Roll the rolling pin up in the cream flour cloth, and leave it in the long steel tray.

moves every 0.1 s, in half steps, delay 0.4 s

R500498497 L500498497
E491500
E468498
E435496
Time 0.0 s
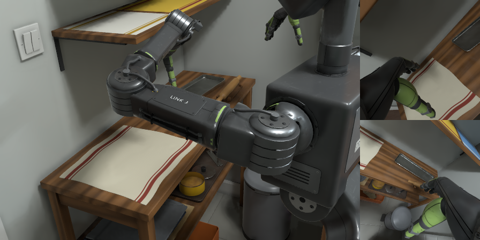C528 R580590552500600500425500566096t515488623i521606624m504606625r487607622l472604602e667573525 L478611521500600499575499433096t515512623i521394624m504394625r487393622l472396602e466581436

E402494
E376493
E362493
E363493
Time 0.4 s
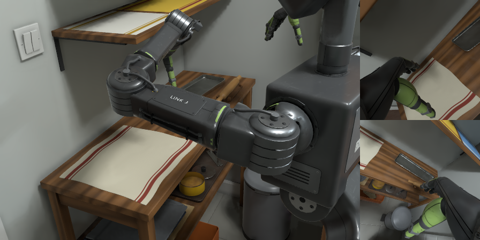C528 R580591552500600500425500566096t515488623i521606624m504606625r487607622l472604602e667573525 L478611521500600499575499434096t515512623i521394624m504394625r487393622l472396602e466581436

E377493
E404495
E440497
hold
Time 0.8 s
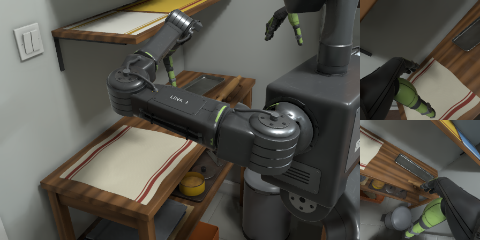C528 R580591552500600500425500566096t515488623i521606624m504606625r487607622l472604602e667573525 L478611521500600499575499433096t515512623i521394624m504394625r487393622l472396602e466581436

hold
hold
hold
hold
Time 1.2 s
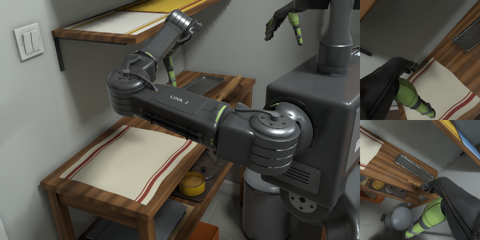C528 R580591552500600500425500566096t515488623i521606624m504606625r487607622l472604602e667573525 L478611521500600499575499433096t515512623i521394624m504394625r487393622l472396602e466581436

hold
E502500
E516502
E543506
E577511
E607516
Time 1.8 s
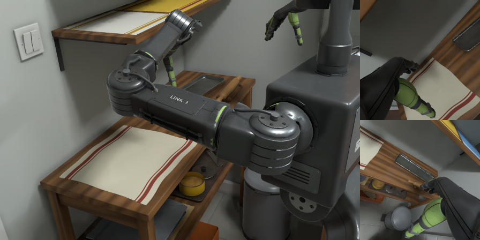C528 R580591552500600500425500566096t515488623i521606624m504606625r487607622l472604602e667573525 L478611521500600499575499434096t515512623i521394624m504394625r487393622l472396602e466581436

E624519
E625519
E610516
E579512
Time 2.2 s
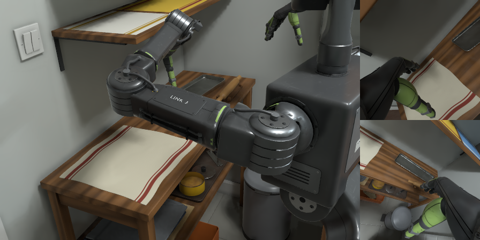C528 R580591552500600500425500566096t515488623i521606624m504606625r487607622l472604602e667573525 L478611521500600499575499434096t515512623i521394624m504394625r487393622l472396602e466581436

hold
hold
hold
hold
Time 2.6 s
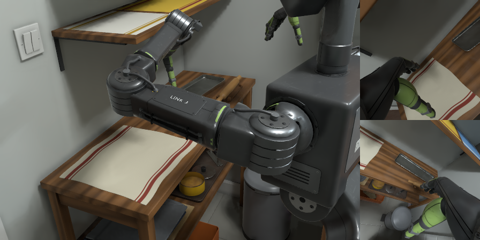C528 R580591552500600500425500566096t515488623i521606624m504606625r487607622l472604602e667573525 L478611521500600499575499434096t515512623i521394624m504394625r487393622l472396602e466581436

hold
hold
hold
L506502485t500490501i500510501m500511500r500511500l500508504
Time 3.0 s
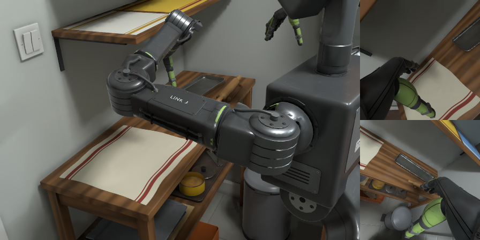C528 R580591552500600500425500566096t515488623i521606624m504606625r487607622l472604602e667573525 L478611521500600499575499434096t515512623i521394624m504394625r487393622l472396602e466581436

L509510469t500489501i500512501m500512500r500512500l500509505
L517520446t500487501i500513501m500512500r500512500
L522528426t500488500i500511500m500512500r500512500l501507503
L525534416503496495500t500488500i500511500m500512500r500512500l501509503
L522538413506492488500t500488500i500510500m500512500r500512500l501510502
L515534422512486477500t500488500i500511500m500512500r500512500l500514501
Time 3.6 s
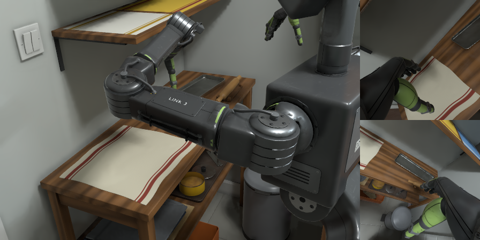C528 R580591552500600500425500566096t515488623i521606624m504606625r487607622l472604602e667573525 L480614515500600499575499433080t515501624i521406626m504405625r487405622l472404606e464582431

L507530438516480468500t500495500i500502500m500501500r500505500l500507500
L498526452524474458500t501481497i500510499m500505499r500505500l500506500
L492524458527472451500t500498500i500503500m500503500r500502500
L491524461528470449500t501488498i500510499m500507499
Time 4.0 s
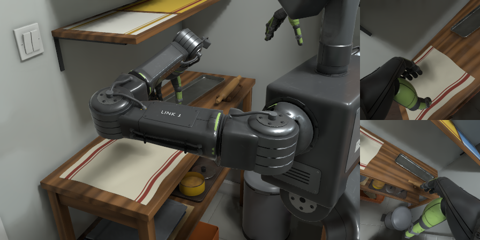C528 R580590552500600500425500566096t515488623i521606624m504606625r487607622l472604602e667573525 L485621498509599505578496438052t515487625i521420626m504420625r488420622l473417610e457589418

L492526462528468449500t499506501i500499500m500501500
L494526463529468452500i500498500
L494526463527470451500
L489522469524470449500
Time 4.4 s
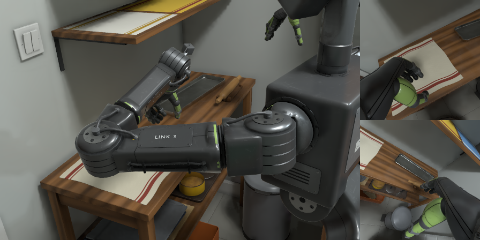C528 R580590552500600500425500566096t515488623i521606624m504606625r487607622l472604602e667573525 L485627490538588528586479453036t515477624i521427625m504425625r488424622l473422609e455600398

L484516478522470448500
L478510491517474446500
L472504501512476441500
L469500509510476440500
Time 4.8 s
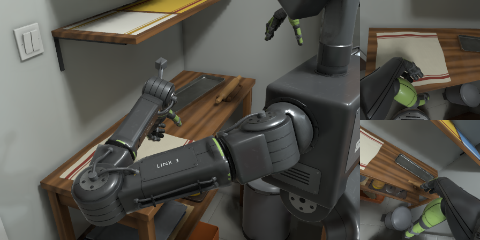C528 R580590552500600500425500566096t515488623i521606624m504606625r487607622l472604602e667573525 L484631484556562555583455467041t515481624i521425625m504424625r488424622l473422610e458609377

L468498510508476441500
L469496511508476441500
L469496513509478439500
L471496512509478439500
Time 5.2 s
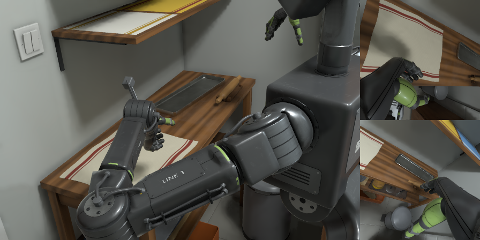C528 R580590552500600500425500566096t515488623i521606624m504606625r487607622l472604602e667573525 L480632484563534570566430474042t515481624i521425625m504424625r488424622l473422610e461612369

L471496512507478438500
L473496513506476440500
L473496513508476441500
L475496514509478439500
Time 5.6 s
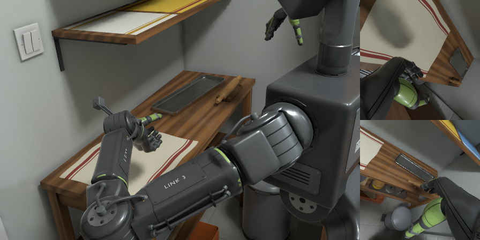C528 R580590552500600500425500566096t515488623i521606624m504606625r487607622l472604602e667573525 L473630488556498583528407479042t515481624i521425625m504424625r488424622l473422610e463616367

L475494514509478439500
L475494514508476441500
L475494514508476441500
L475492514509478439500
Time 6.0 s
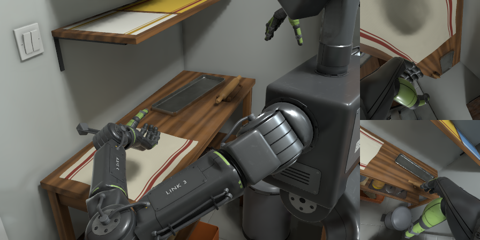C528 R580590552500600500425500566096t515488623i521606624m504606625r487607622l472604602e667573525 L466628491534473590488404475042t515481624i521425625m504424625r488424622l473422610e465621368

L477490515509478439500
L477490515507478438500
L477488515508478441500
L477488515508476441500
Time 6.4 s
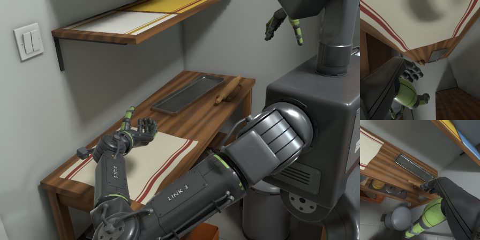C528 R580590552500600500425500566096t515488623i521606624m504606625r487607622l472604602e667573525 L459626494502459591453419465042t515481624i521425625m504424625r488424622l473422610e467627369

L477488515508476441500
L476486517509476439500
L476486517509478439500
L474486516509478439500
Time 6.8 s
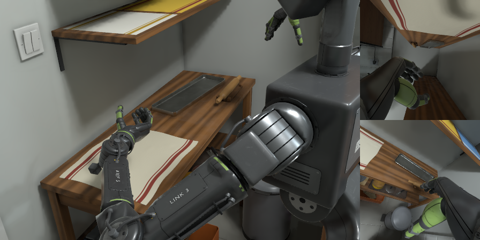C528 R580590552500600500425500566096t515488623i521606624m504606625r487607622l472604602e667573525 L453624498468462587430448451042t515481624i521425625m504424625r488424622l473422610e468630371

L476486512507476438500
L483492503508474441500
L491498491507474443500
L500508478507472443500
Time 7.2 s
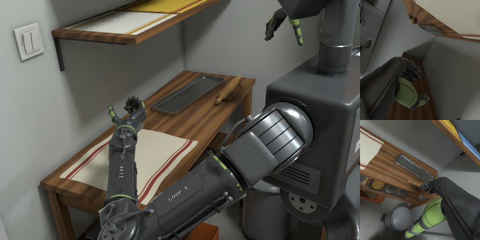C528 R580590552500600500425500566096t515488623i521606624m504606625r487607622l472604602e667573525 L446622501440478577424485436042t515481624i521425625m504424625r488424622l473422610e466629374

L506514467507470443500
L511518461507470443500
L512518459507468443500
L510520458505468442500
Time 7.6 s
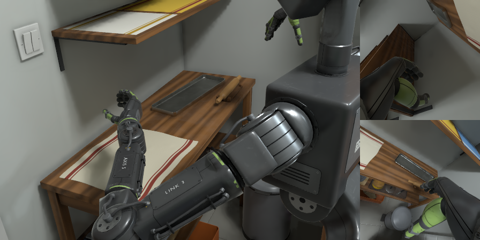C528 R580590552500600500425500566096t515488623i521606624m504606625r487607622l472604602e667573525 L443623500422506562440519423042t515481624i521425625m504424625r488424622l473422610e465627375

L509520460504468444500
L508518459506468445500
L508520459507468443500
L506520458507468443500
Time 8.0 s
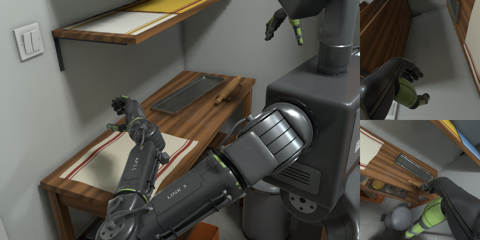C528 R580590552500600500425500566096t515488623i521606624m504606625r487607622l472604602e667573525 L446629491419539545473542414042t515481624i521425625m504424625r488424622l473422610e467629373

L507522456504470444500
L507522456504470444500
L504520457504468444500
L505520460506470445500
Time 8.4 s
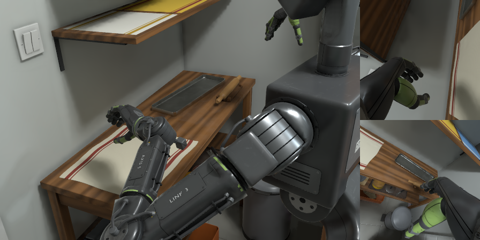C528 R580590552500600500425500566096t515488623i521606624m504606625r487607622l472604602e667573525 L448634481434569529513549414042t515481624i521425625m504424625r488424622l473422610e468632374

L504520462506472449500
L501518467503476459500
L500512478501484471500
L499506488501492485500
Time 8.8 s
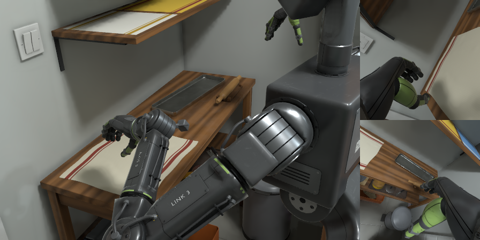C528 R580590552500600500425500566096t515488623i521606624m504606625r487607622l472604602e667573525 L451640472462590520551539423042t515481624i521425625m504424625r488424622l473422610e469632372

L500502496501496494500
hold
hold
L498498499
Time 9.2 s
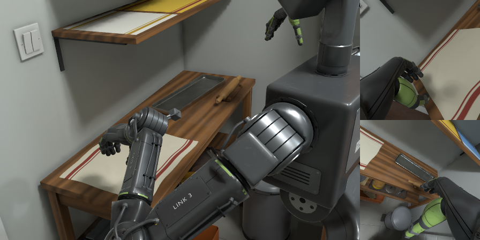C528 R580590552500600500425500566096t515488623i521606624m504606625r487607622l472604602e667573525 L452643467481596518568526431042t515481624i521425625m504424625r488424622l473422610e469632370

hold
hold
hold
hold
L499498497
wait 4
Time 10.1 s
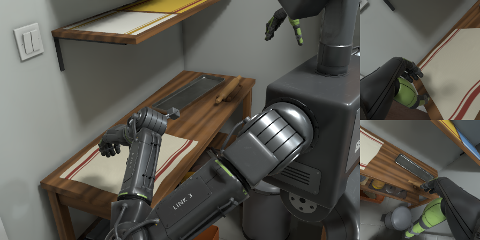C528 R580590552500600500425500566096t515488623i521606624m504606625r487607622l472604602e667573525 L452643467482597518568526432042t515481624i521425625m504424625r488424622l473422610e469632370

L500500500
Re504492497 Le505490496
Re507486495 Le506484492
R498500499e508480493 L498500499e509480491
Re509476491 L498504499e510482489
Re511468488 Le512476490
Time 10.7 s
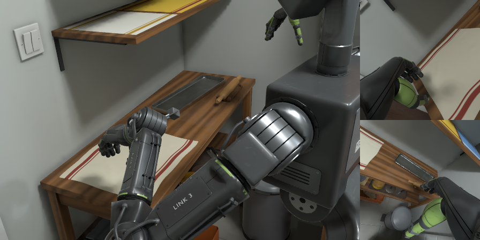C528 R580590552500600500425500566096t515488623i521606624m504606625r487607622l472604602e667572525 L452643467482597518568526432042t515481624i521425625m504424625r488424622l473422610e470631370

Re510462485 Le513474489
Re510458485 Le514472491
Re510456485 Le514472491
Re509454487 Le514472491
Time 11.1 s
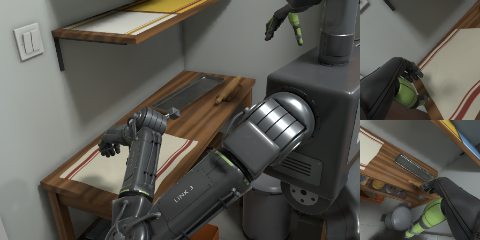C528 R580591552500600500425500566096t515488623i521606624m504606625r487607622l472604602e669567523 L452643467482597518568526432042t515481624i521425625m504424625r488424622l473422610e472627368

Re506454488 L498500499e514472491
Re505456489 Le513472493
Re505458491 Le513472493
Re504458493 Le513474496
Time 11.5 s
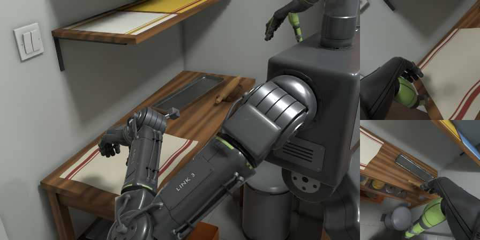C528 R580591552500600500425500566096t515488623i521606624m504606625r487607622l472604602e671558520 L452643467482597518568526432042t515481624i521425625m504424625r488424622l473422610e474621366

Re503462495 Le511476497
R501498498501500498500e501470498 Le508482497
Re501478498 L501498498e507486499
Le505490498
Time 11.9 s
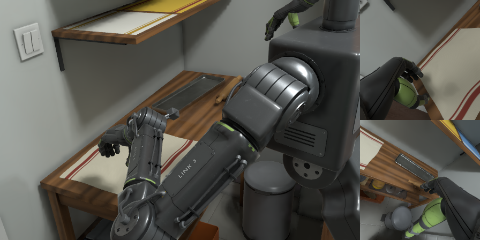C528 R580590552500600499425500566096t515488623i521606624m504606625r487607622l472604602e672549518 L452643467482597518568526432042t515481624i521425625m504424625r488424622l473422610e477614365

R500496500 L499496497
hold
hold
hold
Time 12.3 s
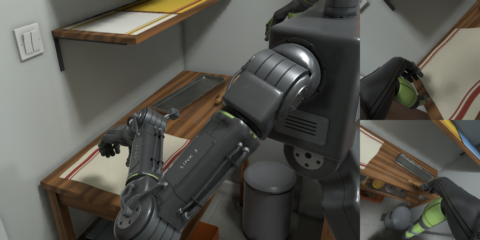C528 R580591552500600500425500566096t515488623i521606624m504606625r487607622l472604602e672543518 L452643467482597518568526432042t515481624i521425625m504424625r488424622l473422610e479611364

B501499502
L500498500 B504497512
B510493529
B515489547
R497502505500500500500 B520486559
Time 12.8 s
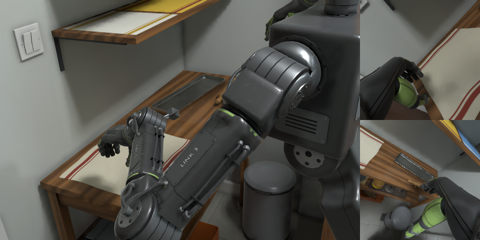C528 R580590552500600500425500566096t515488623i521606624m504606625r487607622l472604602e672543518 L452643466482597519568526432042t515481624i521425625m504424625r488424622l473422610e479611364

B522485565
B522485564
B520487558
R500496494 B516489547
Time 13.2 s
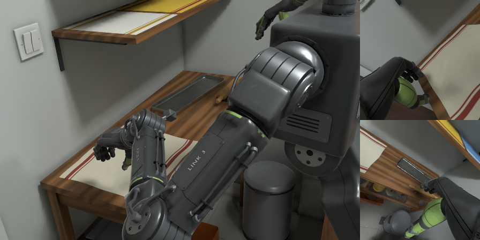C528 R567590557500600500419500558096t515488623i521606624m504606625r487607622l472604602e659543536 L448643459480597517575526439042t515481624i521425625m504424625r488424622l473422610e486611359

B510493531
B504497513
hold
hold
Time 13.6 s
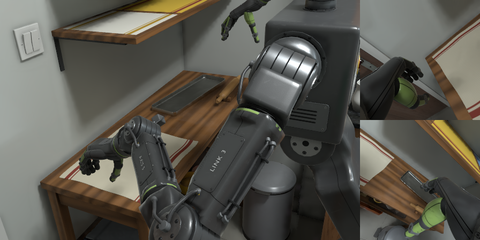C528 R540591564500600500410500543096t515488623i521606624m504606625r487607622l472604602e637543558 L441643446477597513585526454042t515481624i521425625m504424625r488424622l473422610e497611355

hold
hold
hold
hold
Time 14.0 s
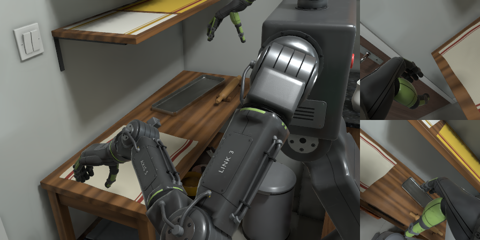C528 R535590564500600500408500539096t515488623i521606624m504606625r487607622l472604602e634543560 L440643442477597512586526457042t515481624i521425625m504424625r488424622l473422610e498611354

hold
hold
R494512500t500505501i500495501m500494500r500494500l500496502
R486530503t500512501i500488501m500488500r500488500l500491505
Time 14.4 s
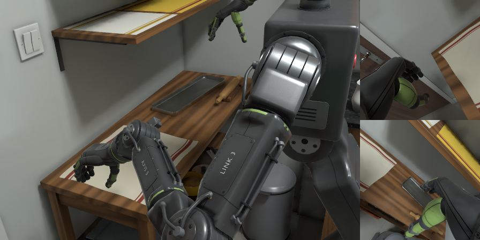C528 R535590564500600500408500539096t515488623i521606624m504606625r487607622l472604602e634543561 L440643443477597512586526457042t515481624i521425625m504424625r488424622l473422610e498611354

R472556508501502501500i500486501m500488500r500488500l500492504
R462576512503504503500t500513500i500488500m500488500r500488500l501494503
R456590512501504504500t500502500i500501500m500499500r500494500l501495502
R453594512501504504500t500514501i500494501m500496500r500493500l501493502
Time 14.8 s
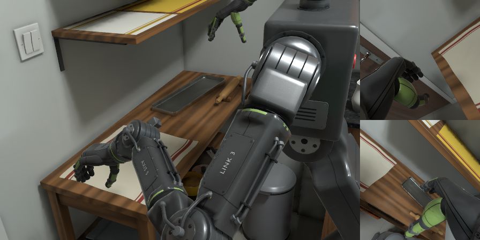C528 R534592565500600500408500539096t515491624i521602625m504603625r488603622l472602604e632544562 L440643443477597512586526457042t515481624i521425625m504424625r488424622l473422610e498611354

R453594512503504503500t500505500i500496500m500495500l500498501
R456592512503504503500t500504500i500497500m500495500l500496501
R457588511503504503500t500499499i500499499m500495500
R462580509503504503500t500507500i500498500m500498500
